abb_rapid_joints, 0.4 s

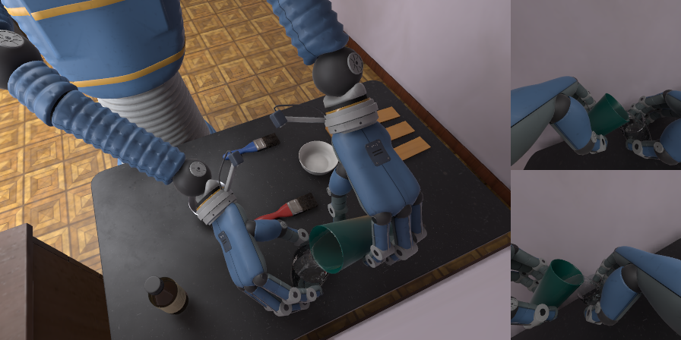R joints 76 -12 58 36 7 24 2, 966 240 74, 41 78 -47, 88 -47 0, 71, tips 26 24 198, 37 121 199, 7 122 200, -22 117 193. L joints 114 -6 -20 72 124 -18 -103, 965 338 153, 25 -8 -97, -96 -12 -24, 69, tips 27 -26 198, 37 -121 200, 7 -120 200, -22 -115 193. Torso joints 243. Camera 1093 90 722, -52 19 -83, 39 92 -4
T_ROB_R: MoveAbsJ [76.2,-11.6,57.8,35.7,7.0,23.9,2.3], vmax, fine, tool0;
T_ROB_R: g_MoveTo 71.0;
T_ROB_R: Set_thumb [26.3,24.5,197.8];
T_ROB_R: Set_index [36.8,120.9,199.4];
T_ROB_R: Set_middle [7.1,121.9,199.7];
T_ROB_R: Set_ring [-21.8,116.7,193.2];
T_ROB_L: MoveAbsJ [114.2,-6.2,-20.2,72.0,124.2,-17.7,-102.6], vmax, fine, tool0;
T_ROB_L: g_MoveTo 68.7;
T_ROB_L: Set_thumb [26.7,-25.7,197.9];
T_ROB_L: Set_index [36.5,-120.6,199.8];
T_ROB_L: Set_middle [6.9,-120.0,199.5];
T_ROB_L: Set_ring [-21.7,-115.4,193.4];
Set_torso [243.0];

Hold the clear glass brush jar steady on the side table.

T_ROB_R: MoveAbsJ [76.2,-11.6,57.9,35.7,6.9,23.8,2.3], vmax, fine, tool0;
T_ROB_R: g_MoveTo 56.4;
T_ROB_R: Set_thumb [25.7,46.5,194.7];
T_ROB_R: Set_index [36.6,108.7,197.5];
T_ROB_R: Set_middle [7.3,113.8,197.4];
T_ROB_R: Set_ring [-21.7,115.3,192.8];
T_ROB_L: MoveAbsJ [114.3,-8.3,-21.9,72.6,126.0,-17.1,-103.4], vmax, fine, tool0;
T_ROB_L: g_MoveTo 54.1;
T_ROB_L: Set_thumb [28.1,-48.9,194.8];
T_ROB_L: Set_index [36.6,-108.4,197.2];
T_ROB_L: Set_middle [7.2,-112.0,197.6];
T_ROB_L: Set_ring [-21.5,-113.8,192.7];
